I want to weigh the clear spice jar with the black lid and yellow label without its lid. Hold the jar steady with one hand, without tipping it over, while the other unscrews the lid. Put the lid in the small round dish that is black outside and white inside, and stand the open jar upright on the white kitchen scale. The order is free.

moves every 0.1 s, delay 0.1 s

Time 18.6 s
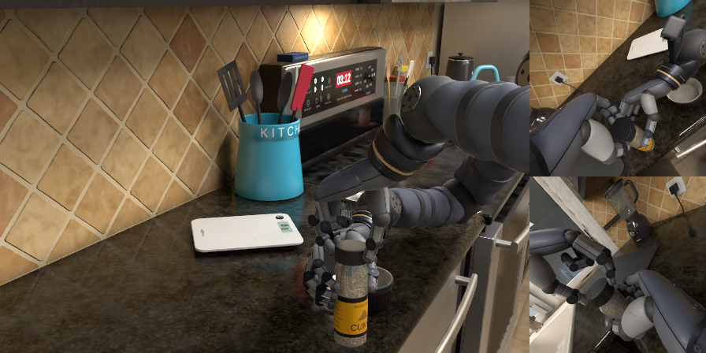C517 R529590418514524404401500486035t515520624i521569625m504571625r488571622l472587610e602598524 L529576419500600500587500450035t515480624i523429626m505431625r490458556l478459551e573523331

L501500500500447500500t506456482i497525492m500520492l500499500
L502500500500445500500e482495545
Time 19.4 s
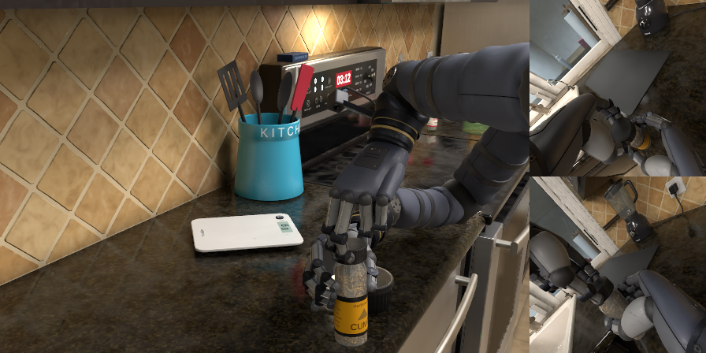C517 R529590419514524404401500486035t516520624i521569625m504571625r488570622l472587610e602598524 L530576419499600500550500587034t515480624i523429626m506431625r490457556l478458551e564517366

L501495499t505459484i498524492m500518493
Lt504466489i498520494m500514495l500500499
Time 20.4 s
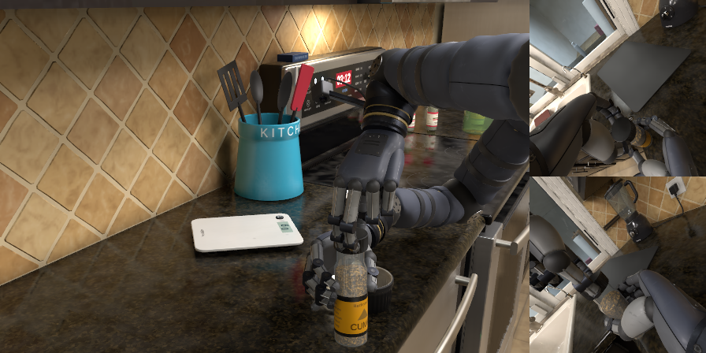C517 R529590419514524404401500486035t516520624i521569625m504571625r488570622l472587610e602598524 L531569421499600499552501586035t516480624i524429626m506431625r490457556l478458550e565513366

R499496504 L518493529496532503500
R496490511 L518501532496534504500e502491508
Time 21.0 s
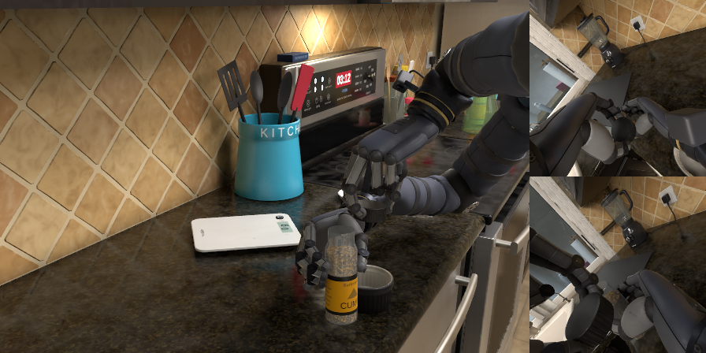C517 R525586431506524403400500494035t516520624i521569625m504571625r488570622l472587610e606593532 L540571440487599496595514528035t516480624i524429626m506431625r490457556l478458550e564515369

R485500548500515500500 L506523527501534506500t504458484i497524492m499518493e495548486
R485500548500516500500e528498506 L504524526501534506500t505456482i496525491m499519492e498550484
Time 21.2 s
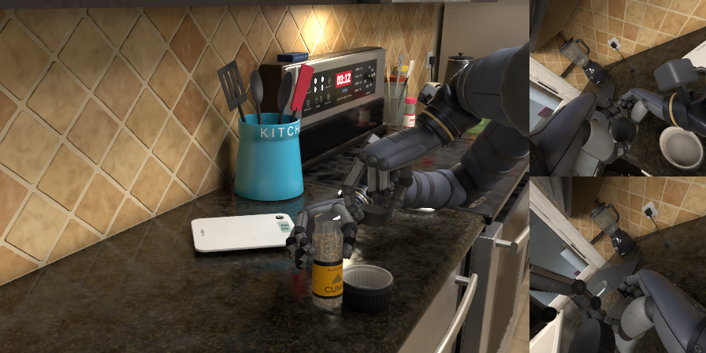C517 R521586441495524403400500505035t516520624i521569625m504571625r488570622l472587610e612591535 L541575447482598500598518503035t515480624i524429626m506431625r490457556l478458550e563525367

R485500549500516500500t501543483e527504500 L503526524501534506500e502550481
R485501548500516500500e524506497 L502529521502534506500t505457482e505540477
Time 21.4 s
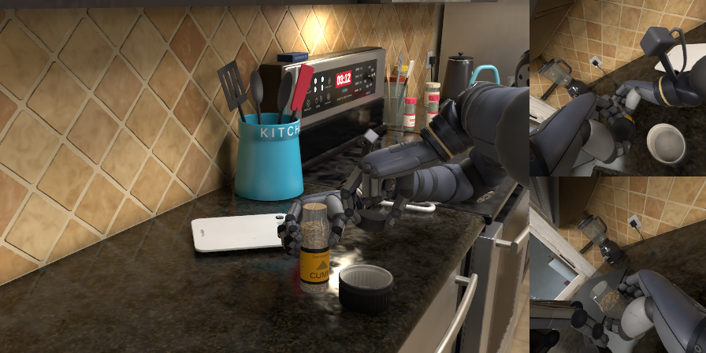C517 R519586449487524404401500514035t516520624i521569625m504571625r488570622l472587610e615591536 L542579451479598504596521484034t515480624i523429626m505431625r490457556l478458550e563530365

R484500548500516500500 L501528517504532505500e506525477
R483500548500516500500 L501527512504528504500e506516478
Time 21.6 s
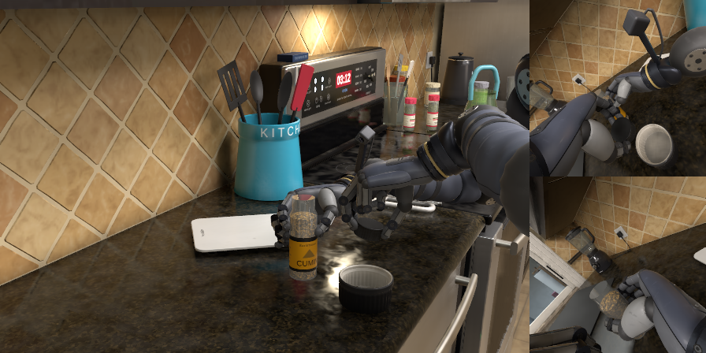C517 R515586460476524406403500525035t516520624i521569625m504571625r488570622l472587610e620592536 L542585456476597510588526461034t516480624i522429625m505432625r490457556l478458550e564539361

R483500547500517500500 L500526508503521503500e505513485
R482500547500517500500 L499524504e503512494
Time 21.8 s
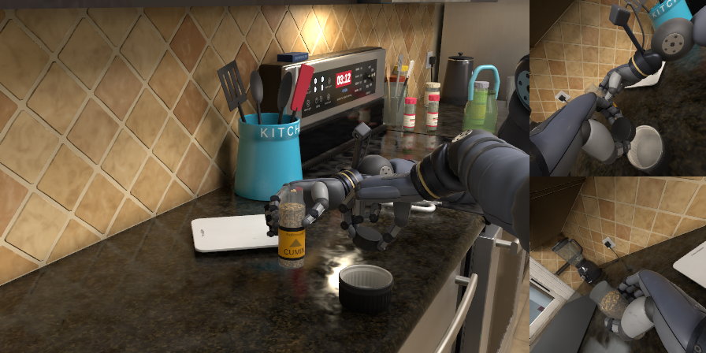C517 R511586470465524410407500536035t516520624i521569625m504571625r488571622l472587610e623593535 L543591460476596518577530443034t516480624i522429625m505432625r490457556l478458550e565543357

R482502547500516500500 L499519502501503500500t504459484i498524492m501517493e502512499
R481500547499516500500 Lt502466489i499520494m501514495
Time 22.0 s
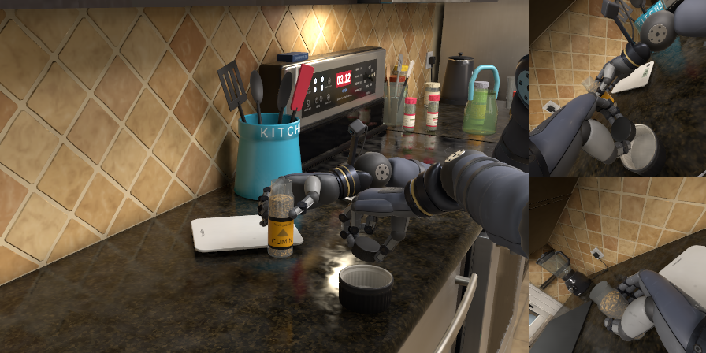C517 R506586483451524416414500550035t516520624i521569625m504571625r488571622l472587610e626596530 L543597461477595521571531437034t516480624i522429625m505432625r490457556l478458550e566546355

R480500546499516500500 Lt502469490i499519494m501512495
R480500545500516500500 L500500499
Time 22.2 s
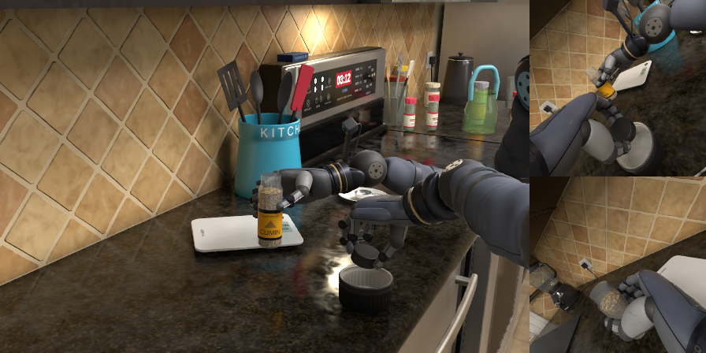C517 R501586494442523422420500560035t516520624i521569625m504571625r488571622l472587610e625599527 L542598462477595521570531436035t515480624i524429626m506431625r490457556l478458550e566547355

R480500544501516500500
R479500543500516500500
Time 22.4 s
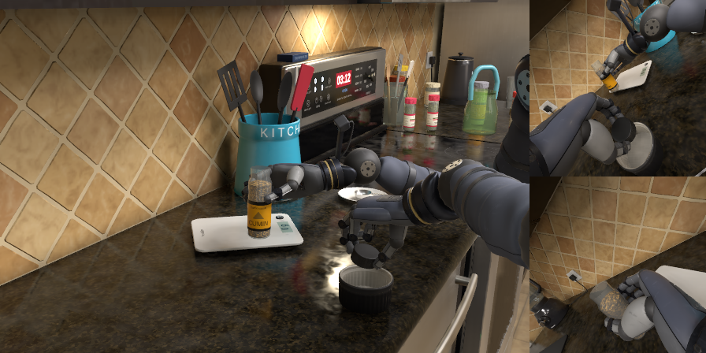C517 R496586504433524430428500569035t516520624i521569625m504571625r488571622l472587610e622601523 L542598461477595521571531437035t515480624i524429625m507431625r490457556l478458550e566547355

R480502541500514500500
R483507535500509500500
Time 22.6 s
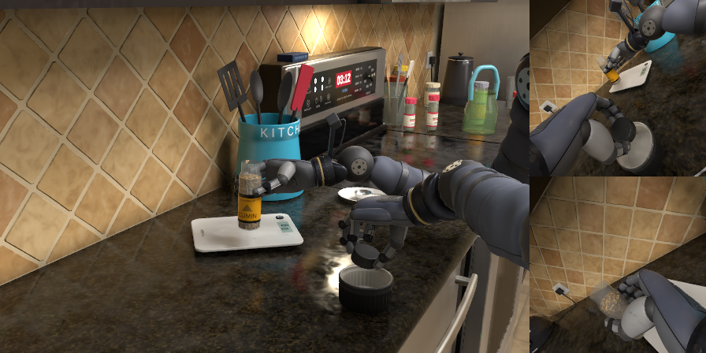C517 R491586514425523438436500577035t516520624i521569625m504571625r488571622l472587610e618603520 L542598461477595521571531437035t515480624i524429625m507431625r490457556l478458550e566547355

R488511526500505500500
R493514516
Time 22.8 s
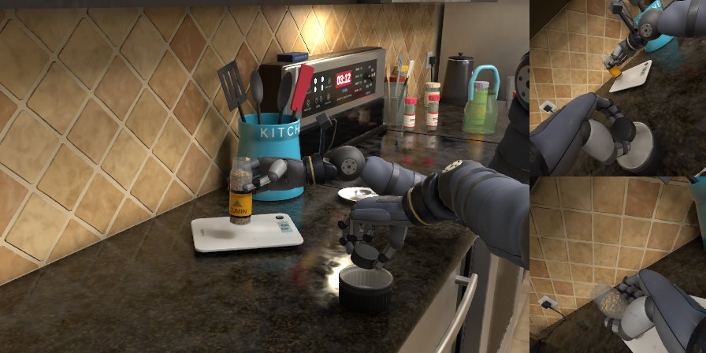C517 R488588521422524442440500580035t516520624i521569625m504571625r488571622l472587610e616602521 L542598461477595521571531437035t515480624i524429625m507431625r490457556l478458550e566547355

R497513507
hold
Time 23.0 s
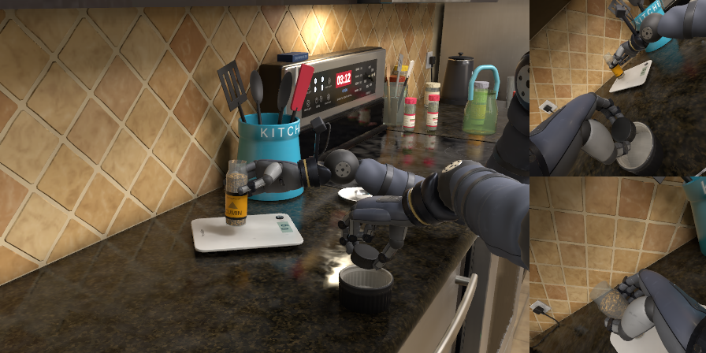C517 R487591524422523443441500581035t516520624i521569625m504571625r488571622l472587610e616602521 L542598461477595521571531437035t515480624i524429625m507431625r490457556l478458550e566547355

hold
R501500499
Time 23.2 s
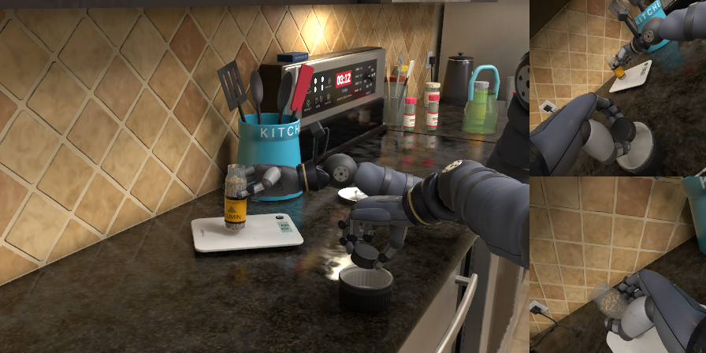C517 R486592524421524443441500581035t516520624i521569625m504571625r488571622l472587610e616602522 L542598461477595521571531437035t515480624i524429625m507431625r490457556l478458550e566547355

hold
R500501500 L501503500
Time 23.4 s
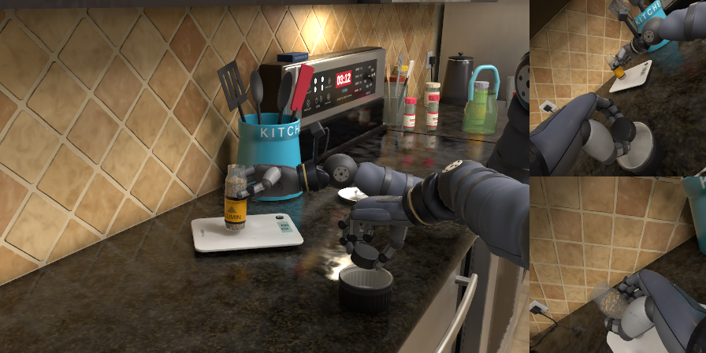C517 R486592524421524443441500581035t516520624i521569625m504571625r488571622l472587610e616602522 L542598461477595521571531437035t515480624i524429625m507431625r490457556l478458550e566547355

R500503500 L500509499499499500500
R500505499 L500513499t504468490m499513496
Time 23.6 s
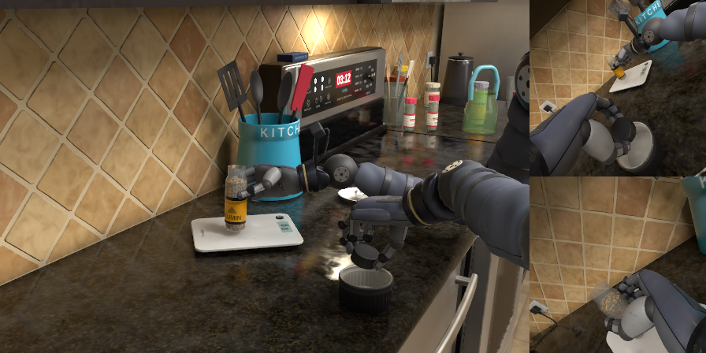C517 R486593524421524443441500581035t516520624i521569625m504571625r488571622l472587610e616602522 L542599461477595521571531437035t515480624i524429625m507431625r490457556l478458550e566548355

R500506499 L500513500
R501504500 L501512500
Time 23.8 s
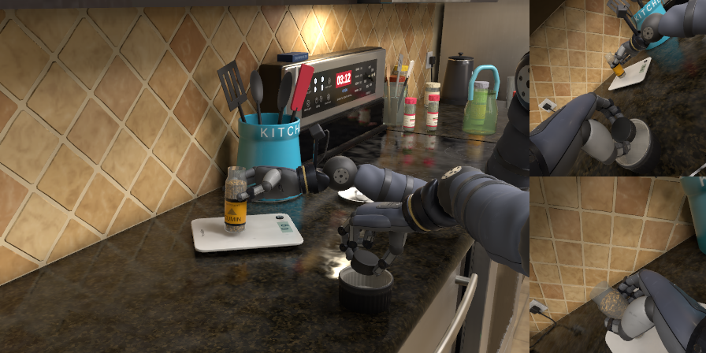C517 R486594524421524443441500581035t516520624i521569625m504571625r488571622l472587610e616602521 L542602461477595520571531437035t515480624i524429625m506431625r490457556l478458550e566550356

R501501500 L500510499
L500507499
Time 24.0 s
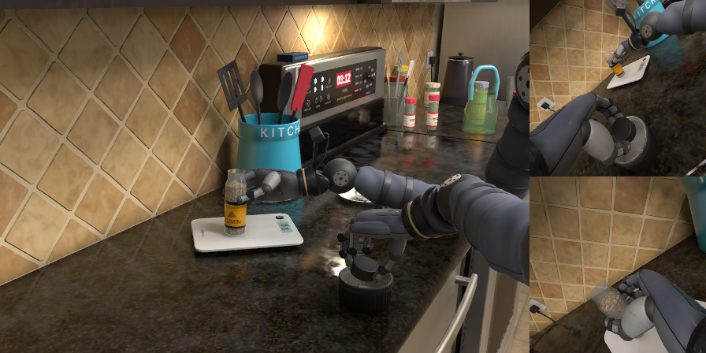C517 R486595524421524443441500581035t516520624i521569625m504571625r488571622l472587610e616602521 L542605461477595520571531437035t516480624i524429625m506431625r490457556l478458550e567552356

hold
hold
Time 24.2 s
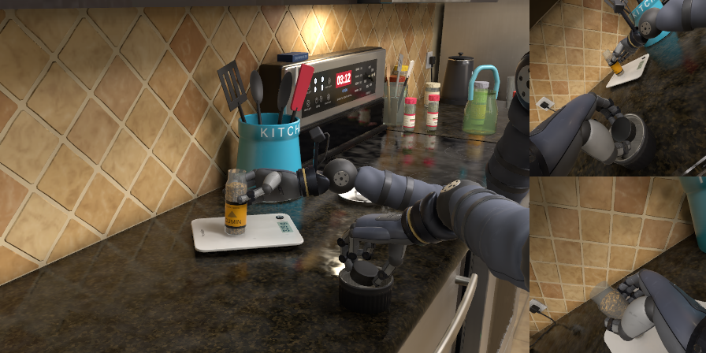C517 R486595524421524443441500581035t516520624i521569625m504571625r488571622l472587610e616602521 L542606461477595520571531437035t516480624i524429625m506431625r490457556l478458550e567552356

hold
R500500500t499525493i499486496m500491497r501496499 L500500500t502482496i499511498m500507498
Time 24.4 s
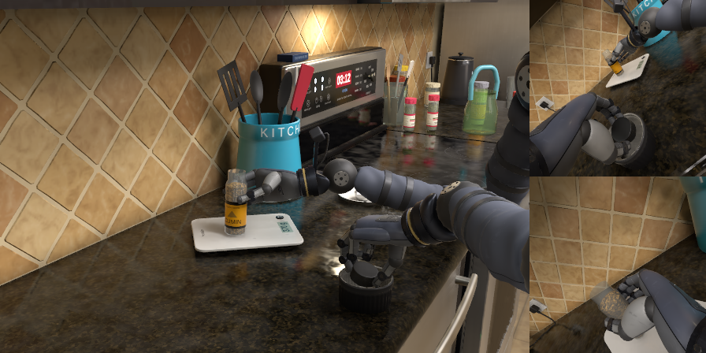C517 R486595524421524443441500581035t516520624i521569625m504571625r488571622l472587610e616602521 L542606461477595520571531437035t516480624i524429625m506431625r490457556l478458550e567553356

Rt500502500i500499500m500499500r500499500l500501500 L500501500t500498500i500501500m500501500
Rt500499500i500501500m500501500r500501500 Lt500501500i500499500m500499500
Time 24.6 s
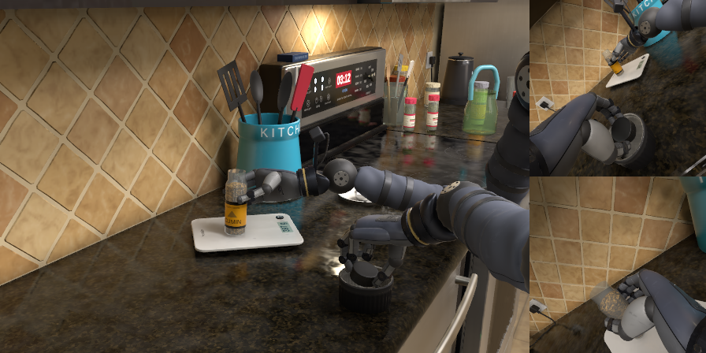C517 R486595524421524443441500581036t516519624i521569625m504571625r488571622l472587610e616602521 L542606461477595520571531437036t516481624i524429626m506431625r490457556l478458550e567553356

Rt500498500i500503500m500503500r500503500l500503499 Lt500502500i500497500m500497500
Rt500498500i500504500m500504500r500505500l500504499 Lt500502500i500496500m500496500
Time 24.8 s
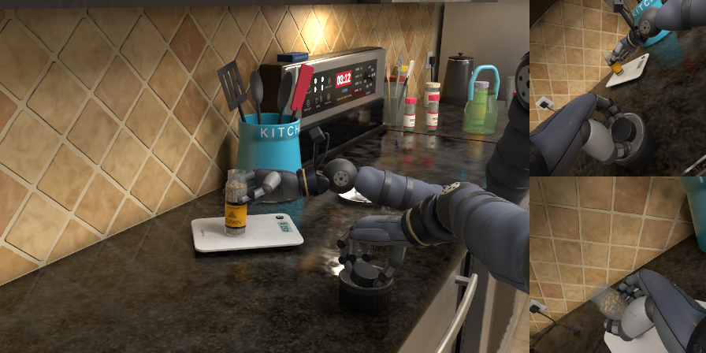C517 R486595524421524443441500581040t516516624i521571625m504572625r488571622l472588610e616602521 L542606461477595520571531437039t516483624i524427626m506430626r490457556l478458550e567553356

Rt500495500i500507500m500507500r500507500l500507497 L501497500t500504500i500494500m500493500r500501502l500501501
Rt500488500i500514500m500514500r500514500l500509496 L504485497t500503500i499496500r500502504l500502505e498489497
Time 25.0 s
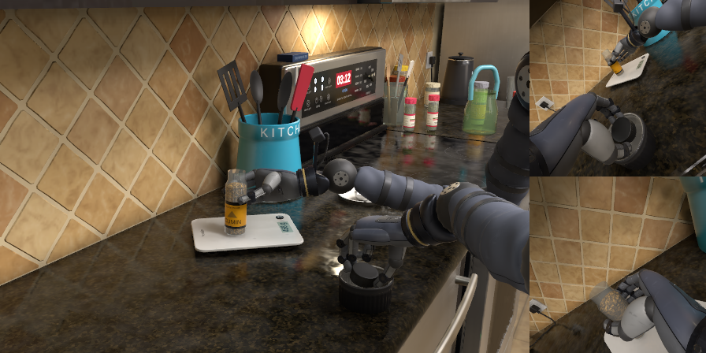C517 R486595524421524443441500581043t516516624i521573625m504574625r488574622l472591609e616602521 L542606461477595520571531437042t516484624i524425626m506427626r490457556l478458550e567553356

R502499501t499485500i500518500m500517500r500516500 L507472494499500499500t499501500i499499500r500501503l500501504e496478494
R512496508t499489500r500514500l499511495 L510463491495500494500t499499500r500501506l501501506e493462496
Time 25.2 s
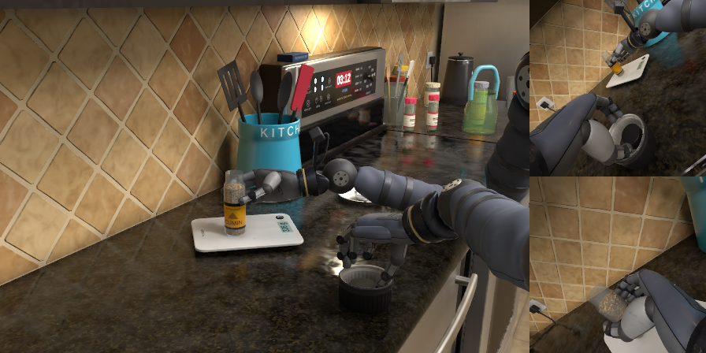C517 R486595524421524443441500581058t516509625i521582626m504583626r488583622l473594607e617602522 L543602460477595520571531437048t516486624i524422626m506423626r490458559l478460553e566548354

R524492517 L512460489491500489500i500501500e493452500
R534486525t500499500l499506497 L514460488488500487500t500498500m501500500l501501504e495450503
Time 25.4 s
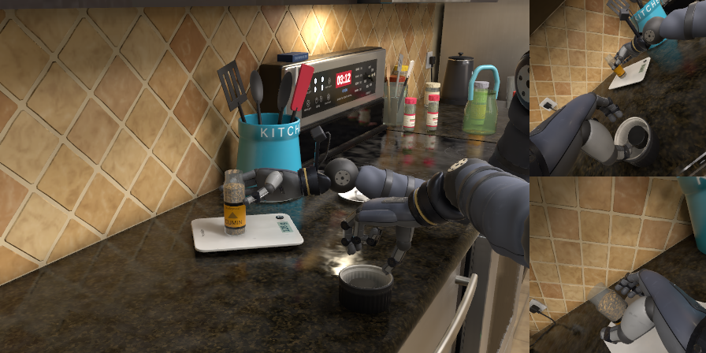C517 R488594525421524443441500581073t515502625i521590626m504590626r488590622l473597606e618601523 L545596459480596518572527436048t515485624i523422626m506422626r490459560l478460555e565544354

R539481528l500501500e520487516 L516464488488500487500t500499500r500500502e498454503
R538476527l500497502e538475529 L515470489490500489500r500500502
